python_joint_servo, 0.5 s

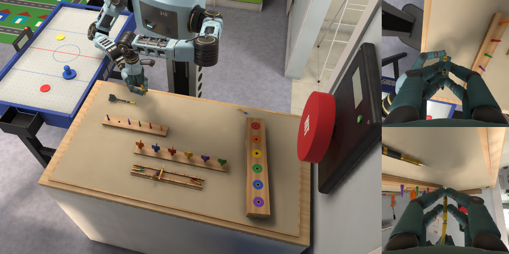R joints 14 36 -45 133 -133 53 84, 365 46 85, 29 81 -51, -93 37 5, 0, tips 19 -6 131, 19 7 131, -19 10 131, -19 -11 131. L joints 108 27 -99 110 108 -86 -73, 382 45 163, -5 1 -100, 89 46 -4, 0, tips 18 4 130, 19 -7 130, -19 -7 130, -19 4 130. Torso joints 642. Base. Camera 1106 706 1142, -51 -28 -81, -48 88 0
right.servo_j([0.248, 0.626, -0.793, 2.323, -2.326, 0.925, 1.462])
right.gripper.move(0.000)
right.move_thumb(0.019, -0.006, 0.131)
right.move_index(0.019, 0.007, 0.131)
right.move_middle(-0.019, 0.010, 0.131)
right.move_ring(-0.019, -0.011, 0.131)
left.servo_j([1.888, 0.477, -1.723, 1.916, 1.885, -1.494, -1.266])
left.gripper.move(0.000)
left.move_thumb(0.018, 0.004, 0.130)
left.move_index(0.019, -0.007, 0.130)
left.move_middle(-0.019, -0.007, 0.130)
left.move_ring(-0.019, 0.004, 0.130)
torso.move(0.642)
base.move(0.000, 0.000, 0.000)

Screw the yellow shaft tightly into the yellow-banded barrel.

right.servo_j([0.248, 0.626, -0.793, 2.323, -2.327, 0.924, 1.460])
right.move_thumb(0.019, -0.004, 0.130)
right.move_index(0.019, 0.003, 0.129)
right.move_middle(-0.019, 0.004, 0.129)
right.move_ring(-0.019, -0.005, 0.129)
left.servo_j([1.812, 0.485, -1.631, 1.996, 1.814, -1.569, -2.427])
left.move_thumb(0.019, -0.009, 0.123)
left.move_index(0.019, 0.014, 0.119)
left.move_middle(-0.019, 0.014, 0.119)
left.move_ring(-0.019, -0.016, 0.119)
